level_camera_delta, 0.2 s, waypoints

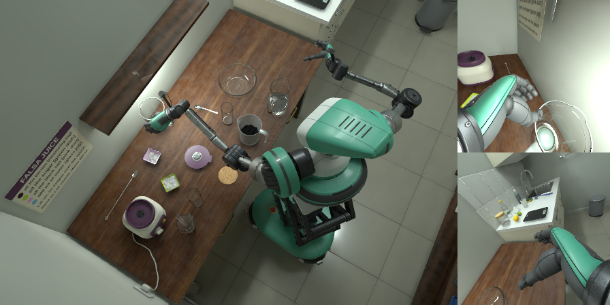R 343 1466 1107, -74 50 45, 53 1 85, 96, tips 15 -12 123, 21 106 124, 4 106 125, -13 107 122, -28 104 102. L -442 1574 802, -54 73 41, 60 -1 80, 32, tips 15 -24 124, 21 -71 125, 4 -70 125, -12 -71 121, -28 -74 110. Base. Camera 1794, -4 93 37, 100 4 0

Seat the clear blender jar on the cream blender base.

R500500500t500500500i500500500m500500500r500500500l500500500 L481518513500500500480t502479495i500510498m500504499r500501500l500502500 B500500500
